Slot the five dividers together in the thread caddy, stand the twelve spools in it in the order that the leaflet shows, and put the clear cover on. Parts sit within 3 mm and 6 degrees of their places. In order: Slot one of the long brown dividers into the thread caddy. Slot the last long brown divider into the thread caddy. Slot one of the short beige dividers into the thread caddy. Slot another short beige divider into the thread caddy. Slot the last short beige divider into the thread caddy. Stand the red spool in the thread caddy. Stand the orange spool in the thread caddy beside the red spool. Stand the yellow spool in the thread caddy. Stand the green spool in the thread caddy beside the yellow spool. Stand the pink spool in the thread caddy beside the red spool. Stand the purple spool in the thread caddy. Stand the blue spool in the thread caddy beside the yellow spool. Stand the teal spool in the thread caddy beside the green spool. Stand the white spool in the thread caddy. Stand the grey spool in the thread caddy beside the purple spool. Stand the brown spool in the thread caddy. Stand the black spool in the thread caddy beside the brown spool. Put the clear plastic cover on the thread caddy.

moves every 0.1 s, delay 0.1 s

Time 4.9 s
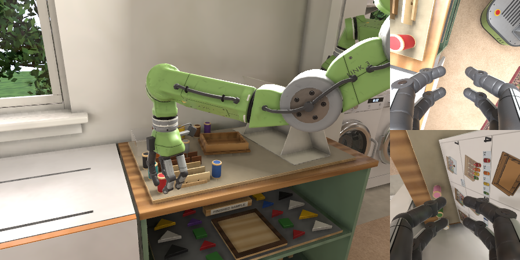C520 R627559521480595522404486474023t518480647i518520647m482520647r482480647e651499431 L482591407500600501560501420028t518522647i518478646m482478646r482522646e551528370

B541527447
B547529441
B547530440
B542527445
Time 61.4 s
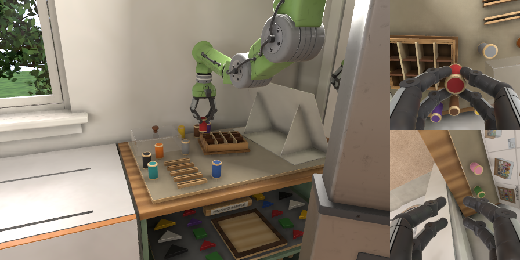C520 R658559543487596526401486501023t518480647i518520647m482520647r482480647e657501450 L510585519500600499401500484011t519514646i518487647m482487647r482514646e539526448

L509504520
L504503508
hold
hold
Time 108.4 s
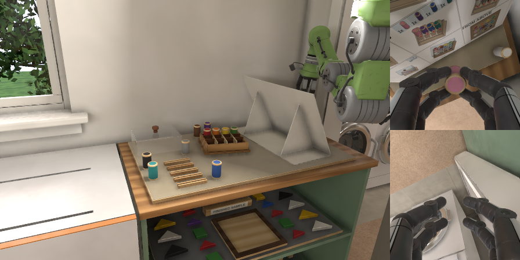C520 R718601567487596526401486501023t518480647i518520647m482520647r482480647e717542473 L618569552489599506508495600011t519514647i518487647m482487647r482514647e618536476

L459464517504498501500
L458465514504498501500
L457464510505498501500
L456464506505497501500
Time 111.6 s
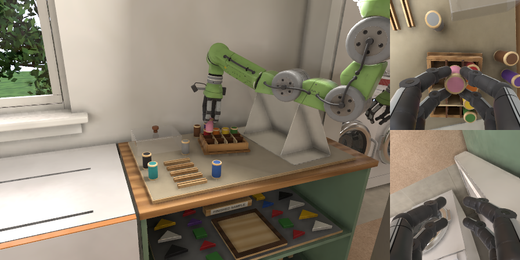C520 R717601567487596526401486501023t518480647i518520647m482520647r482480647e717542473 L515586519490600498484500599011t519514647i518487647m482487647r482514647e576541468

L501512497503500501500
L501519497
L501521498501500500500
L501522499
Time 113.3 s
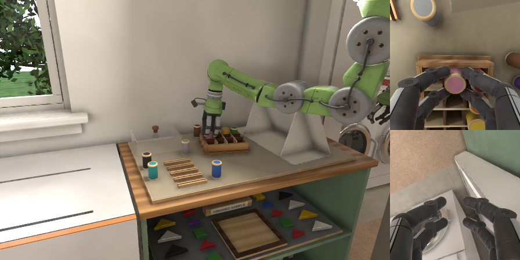C520 R718601567487596526401486501023t518480647i518520647m482520647r482480647e717542473 L515601519490599501484497599015t519516647i518485647m482486647r482516647e578550466

L501492499t500503500i500495500m500495500
L501487499i500497500
L501484501500501500500
L501486512500505500500
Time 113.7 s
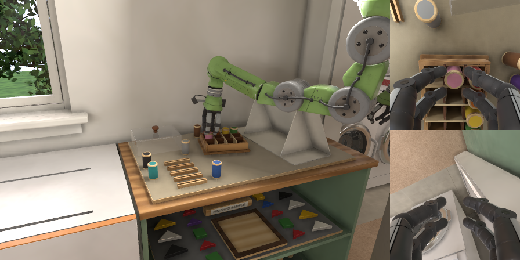C520 R718601567487596526401486501023t518480647i518520647m482520647r482480647e717542473 L515597519490599501484497599024t519520647i518480647m482480647r482520647e578548466

L500490526500510500500
L500495537499515500500
L500498543499517501500
L501499546500518503500
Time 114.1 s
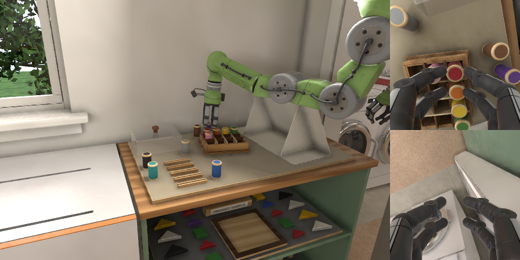C520 R718601567487596526401486501023t518480647i518520647m482520647r482480647e717542473 L515594531490600501500499600024t519520647i518480647m482480647r482520647e575544473

L502498546501518504500
L502497544502517504500
L501497540502516505500
L501500530501512504500
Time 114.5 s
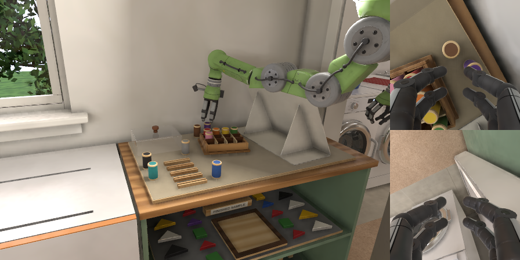C520 R718601567487596526401486501023t518480647i518520647m482520647r482480647e717542473 L515594550486599504525500597024t519520647i518480647m482480647r482520647e572537485

L501504519501508503500
L501503508501504502500
hold
hold
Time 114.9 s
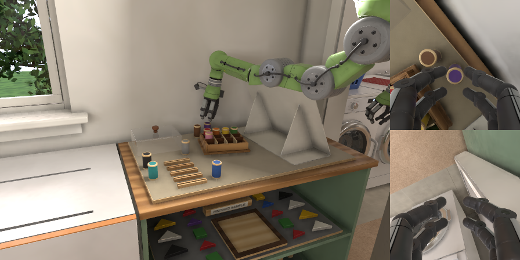C520 R718602567487596526401486501023t518480647i518520647m482520647r482480647e717542473 L515595558484598505535501594024t519520647i518480647m482480647r482520647e571534491

hold
L500505499501500500500t500502500i500498500m500498500r500502500
L499511499
L500514498
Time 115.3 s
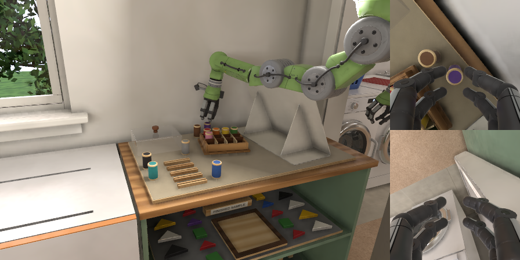C520 R718601567487596526401486501023t518480647i518520647m482520647r482480647e717542473 L515597558483598506535500594025t519521647i518479647m482479647r482521647e572535491

L500514499
L501513498
L501510498
L501506498
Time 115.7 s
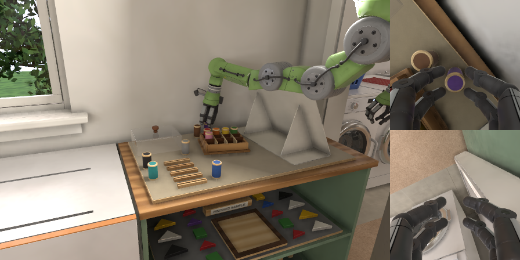C520 R718601567487596526401486501023t518480647i518520647m482520647r482480647e717542473 L515603558484598506535500594027t519522647i518478647m482478647r482522647e571538491

hold
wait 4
L502498498
hold
hold
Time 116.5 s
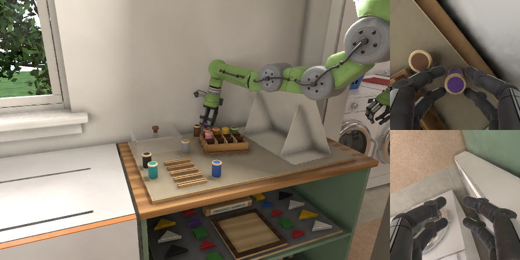C520 R718601567487596526401486501023t518480647i518520647m482520647r482480647e717542473 L515604558483598506535500594028t519522647i518478647m482478647r482522647e571539491

hold
L501499499t500495500i500506500m500506500r500494500
hold
Lt500495500i500506500m500506500r500494500
L501499498t500495500i500506500m500506500r500494500
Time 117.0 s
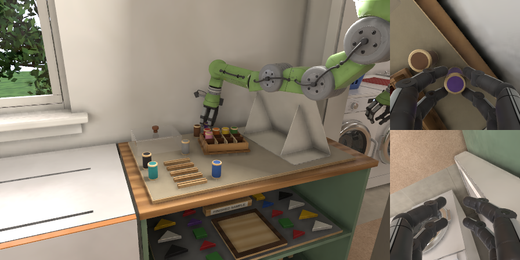C520 R718601567487596526401486501023t518480647i518520647m482520647r482480647e717542473 L515604558483598506535500594018t519517647i518483647m482483647r482518647e571539491

Lt500495500i500506500m500506500r500494500
Lt500495499i500507499m500507499r500493499
Lt500497499i500505498m500505498r500495498
Lt500497498i500506497m500505497r500494497
hold
L501498498i500505498r500495498
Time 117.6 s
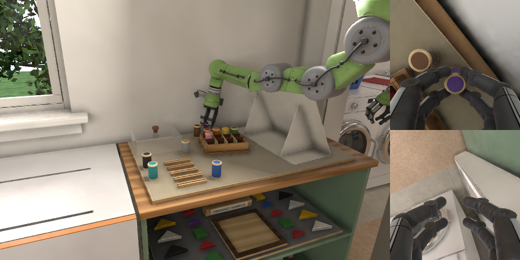C520 R718601567487596526401486501023t518480647i518520647m482520647r482480647e717542473 L515605558483598506535500594011t519514647i518487647m482487647r482514647e571539491

L502492496501499500500i500504498
L503484493501497500500
Re500503501 L505474484500492499500
L507467474499488498500
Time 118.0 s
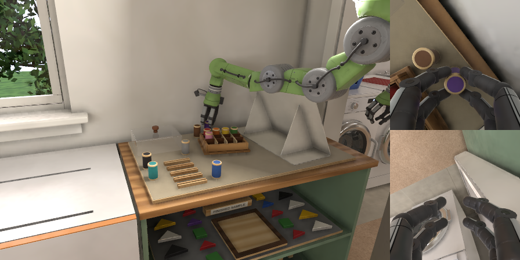C520 R717601567487596526401486501023t518480647i518520647m482520647r482480647e717542473 L516602557483598507533499594011t519514646i518487647m482487647r482514647e572539490

L509465466499485497500
L511467462499483497500
L512474457498482498500
L514483453498483499500
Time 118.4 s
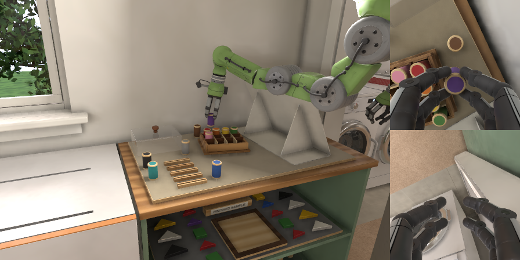C520 R718601567487596526401486501023t518480647i518520647m482520647r482480647e717543473 L519588544485599504513498599011t519514646i518487646m482487647r482514647e576539481

L514493453498484501500
L513499457498485502500e518508475
L509504468498488502500e514506483
L506507480498492501500e508506489
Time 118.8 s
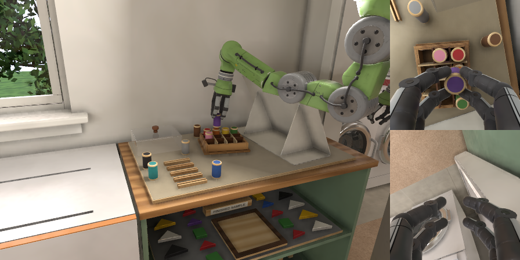C520 R718601567487596526401486501023t518480647i518520647m482520647r482480647e717543473 L524584525483599500490499600011t519514646i518487646m482487647r482514647e583543469

L503506490e503504497
hold
hold
hold
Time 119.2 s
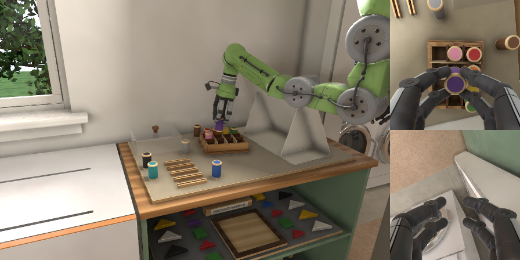C520 R718602567487596526401486501023t518480647i518520647m482520647r482480647e717542473 L526586520482598497484500599011t519514646i518487646m482487647r482514647e586545466

L500506498501500499500
L499514498503500499500
L499520498
L500521499
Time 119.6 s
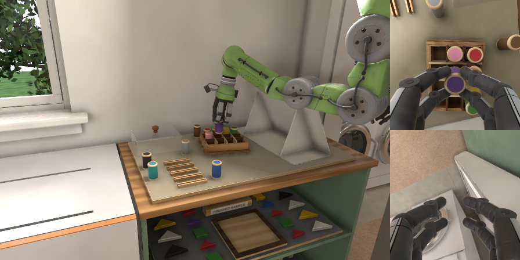C520 R718601567487596526401486501023t518480647i518520647m482520647r482480647e717543473 L525589520483599498483499599011t519514646i518487646m482487647r482514647e585547465

L501521499
L501520499
L501516499
L501511499
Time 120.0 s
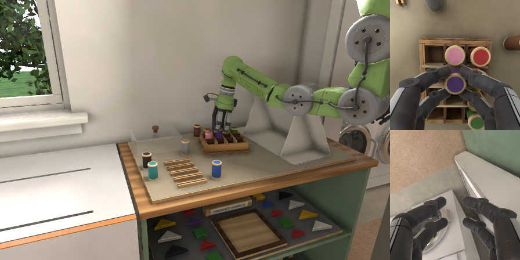C520 R718601567487596526401486501023t518480647i518520647m482520647r482480647e717543473 L525599520484599499483498599011t519514646i518487646m482487647r482514647e586552464

L501505498
hold
hold
hold
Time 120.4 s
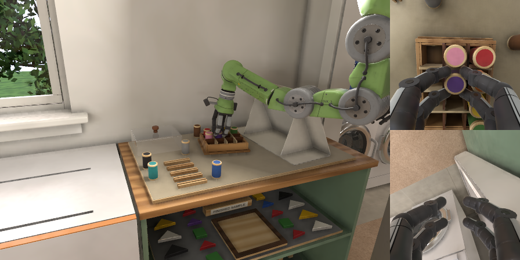C520 R718601567487596526401486501023t518480647i518520647m482520647r482480647e717543473 L525601520483599499483498599011t519514646i518487646m482487646r482514647e586553464

Lt500499500i500502500m500502500r500497499
L501500499t500501500i500501500m500501500r500500501
Li500499500m500499500r500501500
L501499499t500502500i500498500m500498500r500502500
Lt500502500i500497500m500497500r500503500
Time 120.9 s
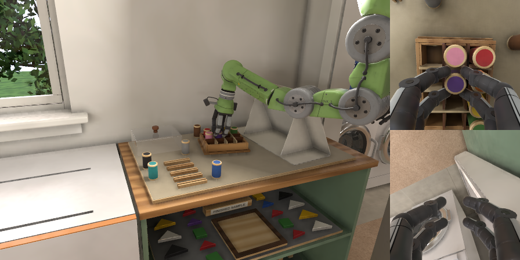C520 R718601567487596526401486501023t518480647i518520647m482520647r482480647e717542473 L525601520483599499483498599013t519515647i518486647m482487647r482514647e586553464

L501498499t500503500i500497500m500497500r500503500
L501495499t500504500i500495500m500495500r500505500
L501492499t500502500m500495500r500505500
L500487499
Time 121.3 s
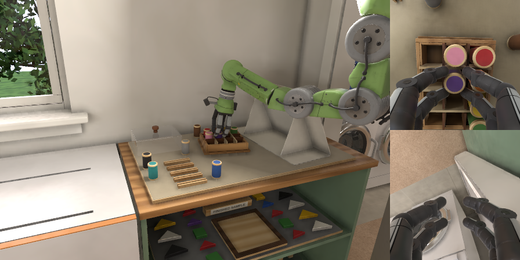C520 R717601567487596526401486501023t518480647i518520647m482520647r482480647e717542473 L525601520483599499483498599020t519518647i518482647m482483646r482517647e586553464

L500484496r500501500
L499484485500500498500
L498489471500500495500t500501500
L496494459501500494500
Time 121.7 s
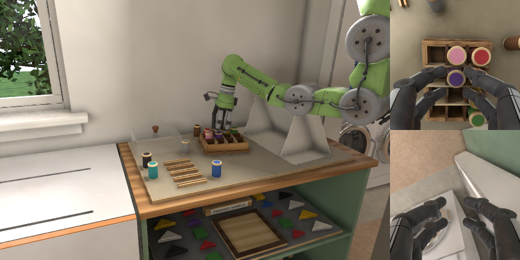C520 R718602567487596526401486501023t518480647i518520647m482520647r482480647e717543473 L525595518484599499484498599023t519519647i518480647m482480646r482521647e586551463

L495498451501500494500
L495500448500500494500
L495500448499500494500e503500480
L495500448499500495500e503504482
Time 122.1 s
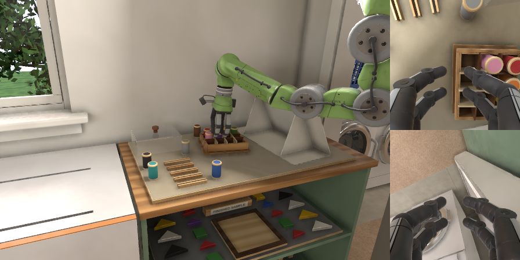C520 R718601567487596526401486501023t518480647i518520647m482520647r482480647e717542473 L523594499493600501484498599024t519520647i518480647m482480646r482520647e588550453

Re500500501 L495500448499500496500e502508483
L495500448499500497500e504505483
Re500497501 L495499448499500498500e503504484
L496498451e504502486
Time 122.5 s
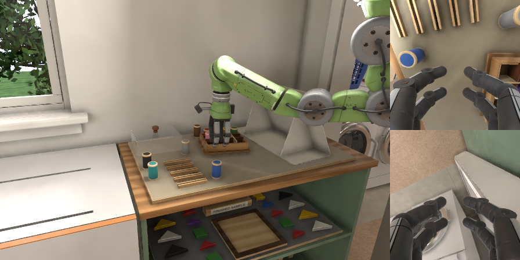C520 R718602567487596526401486501023t518480647i518520647m482520647r482480647e717543473 L521594478498600501484499599024t519520647i518480647m482480646r482520647e589552445

Re500503501 L497498456499500499500e503501488
L497501467
L498505479
L500503490
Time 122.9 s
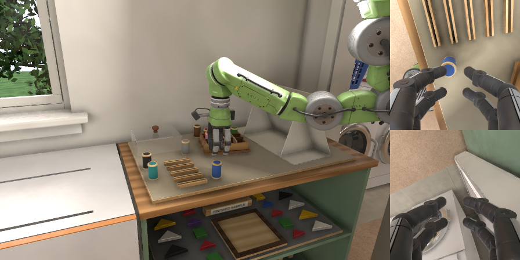C520 R718602567487596526401486501023t518480647i518520647m482520647r482480647e717543473 L519594460500600500484499599024t519520647i518480647m482480646r482520647e591553440

L500501496
hold
hold
hold
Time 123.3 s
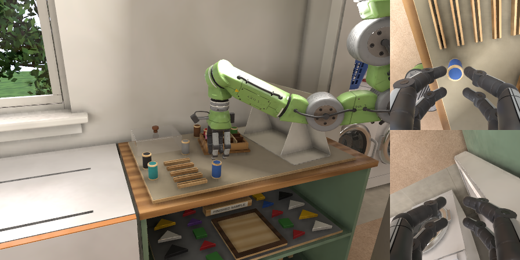C520 R718601567487596526401486501023t518480647i518520647m482520647r482480647e717543474 L519595458500600500484500599024t519520647i518480647m482480646r482520647e591554439

hold
hold
L501500499
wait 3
L500505499t500502500i500498500m500498500r500502500
L499511499501499499500
L499514499
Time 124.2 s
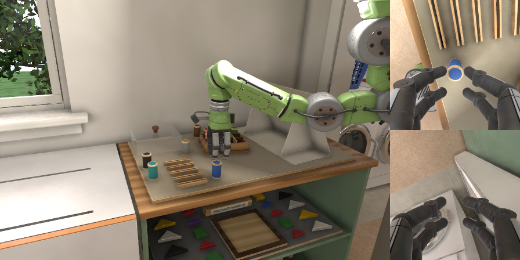C520 R718601567487596526401486501023t518480647i518520647m482520647r482480647e717543473 L519596458500600500484500599025t519521647i518479647m482479646r482521647e591554439

L500515499
L501514499
L501511499
L501505499
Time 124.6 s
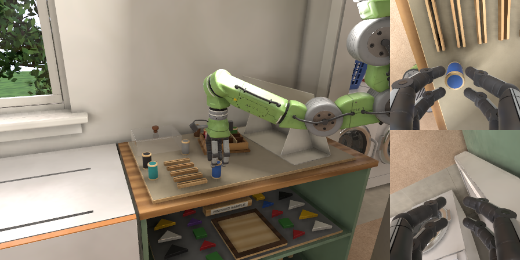C520 R717601567487596526401486501023t518480647i518520647m482520647r482480647e717543473 L519603458501600500483500599028t519522647i518478647m482478646r482522647e591558439

L500501499
hold
hold
L501500499t500497500i500504500m500503500r500496500
Lt500495500i500506500m500505500r500494500
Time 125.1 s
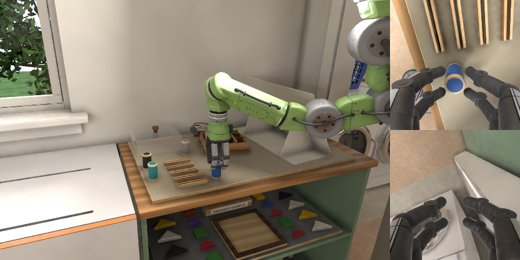C520 R718601567487596526401486501023t518480647i518520647m482520647r482480647e717543473 L518604458501600500483500599028t519522647i518478647m482478646r482522647e591559439

L501500499
Lt500495500i500506500m500505500r500494500
Lt500495500i500506500m500505500r500494500
Lt500495500i500506500m500505500r500494500
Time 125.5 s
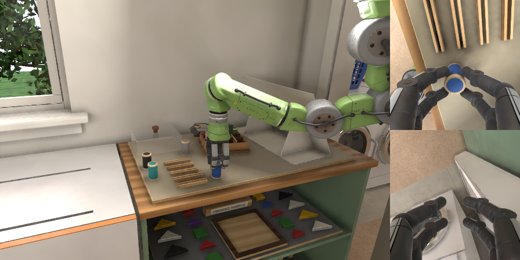C520 R718601567487596526401486501023t518480647i518520647m482520647r482480647e717543473 L519605458501600500483500599015t519516647i518485647m482483647r482515647e591559439

Lt500495500i500501499m500505500r500499499
Lt499499500i500503499m500501500r500497499
Lt499497498i500507497m500504498r500493497
L501498499
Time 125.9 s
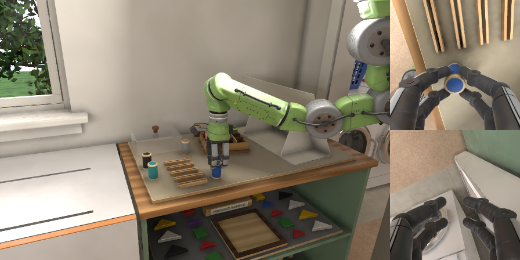C520 R718601567487596526401486501023t518480647i518520647m482520647r482480647e717543473 L519605458501600500483500599011t519513647i518486647m482486647r482514647e591559439

L501491500r500494498
L501483503t500498499i500506498
L501474513501501502500
L503468526501500503500
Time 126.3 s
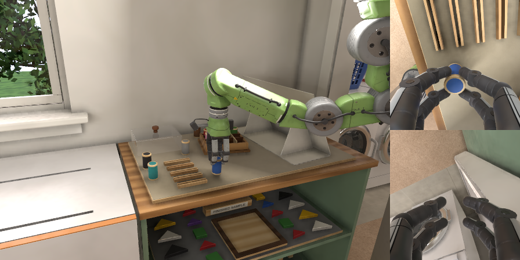C520 R718601567487596526401486501023t518480647i518520647m482520647r482480647e717543473 L519600459500600500483500599010t518513646i518487647m482486646r482513647e591557439

Re500498501 L505470538501500503500e495493512
L507477546502500503500
L508485550
L511491551
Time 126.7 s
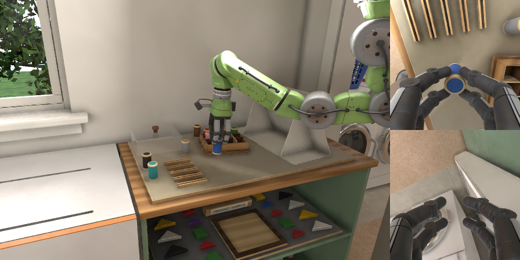C520 R718601567487596526401486501023t518480647i518520647m482520647r482480647e717543473 L521589477495600502483497599010t518513646i518487647m482486646r482513647e589554444

L514494551500500500500
L517495550500500499500
L519495550500500498500
Re500500501 L519494549500500497500e495486525
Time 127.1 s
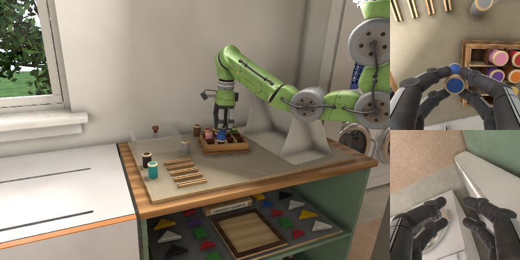C520 R717601567487596526401486501023t518480647i518520647m482520647r482480647e717543473 L527587499496600501483498599010t518513646i518487647m482486646r482513647e587552453

Re500501501 L517494547500500497500e495483525
L515495543
L511500532500500499500
L507503520
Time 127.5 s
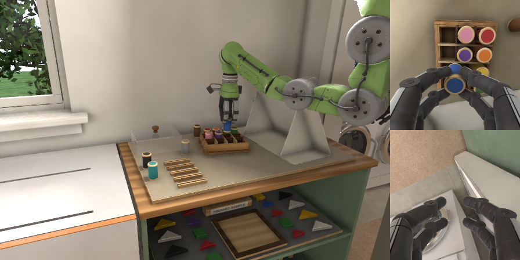C520 R718602567487596526401486501023t518480647i518520647m482520647r482480647e717543473 L534585518500600500483500599010t518513646i518487647m482486646r482513647e585546464

L503503508
hold
hold
hold
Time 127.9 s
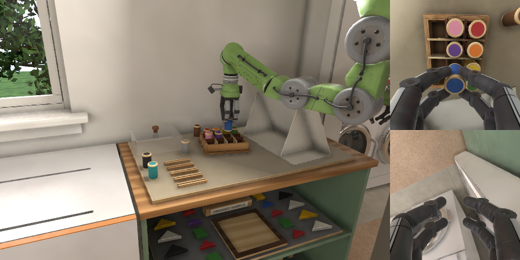C520 R718601567487596526401486501023t518480647i518520647m482520647r482480647e717543473 L535587522500600500483500599010t518513646i518487647m482486646r482513647e584547467

Re500500502 L500506499501501500500e501500499
L500513499
L501518498
L501521498501500500500
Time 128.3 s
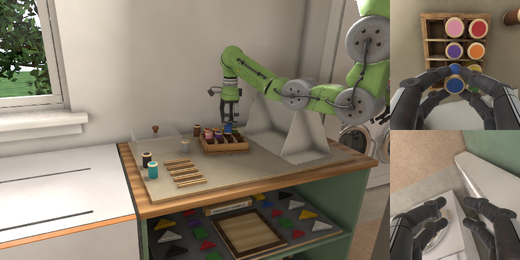C520 R718601567487596526401486501023t518480647i518520647m482520647r482480647e717543473 L535590522500600500484500599010t518513646i518487647m482486646r482513647e584547466

L500522498
L500519499
L501515499
L501510499
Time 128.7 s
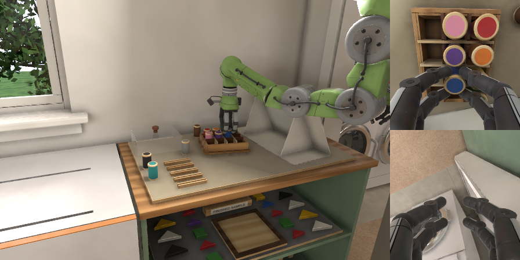C520 R718601567487596526401486501023t518480647i518520647m482520647r482480647e717544473 L535599522501600501484499599010t518513646i518487647m482486646r482513647e585553465

L501505499i499505498m499504498r499495498
hold
hold
Li499504499m499503499r499496499
